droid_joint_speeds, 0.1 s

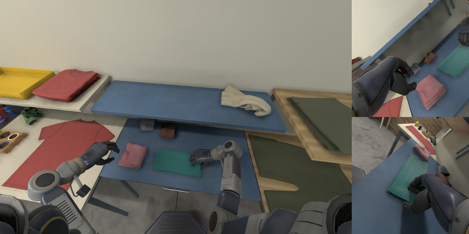R joints -38 14 61 75 -151 92 76, 407 -130 818, 2 10 -99, 15 98 11, 37, tips 15 20 124, 21 73 125, 4 73 125, -13 73 122, -27 75 109. L joints 19 -8 30 116 63 -87 -66, 377 281 1011, 37 -20 -91, -80 43 -42, 21, tips 15 -29 124, 21 -64 125, 4 -65 125, -13 -65 122, -28 -67 110. Torso joints 707. Base. Head 0 48. Camera 111 0 1566, 67 0 -74, 0 -100 0

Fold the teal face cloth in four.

[-0.02, 0.00, -0.01, 0.00, 0.01, -0.02, 0.02, 0.69, 0.000, 0.026, 0.001, 0.000, -0.030, 0.001, 0.000, -0.030, 0.001, 0.000, -0.036, 0.000, 0.000, -0.029, 0.000, 0.00, 0.00, 0.00, 0.00, 0.00, 0.00, 0.00, 0.78, 0.000, 0.000, 0.000, 0.000, 0.000, 0.000, 0.000, 0.000, 0.000, 0.000, 0.000, 0.000, 0.000, 0.000, 0.000, 0.000, 0.000, 0.000, 0.00, 0.00, 0.00]
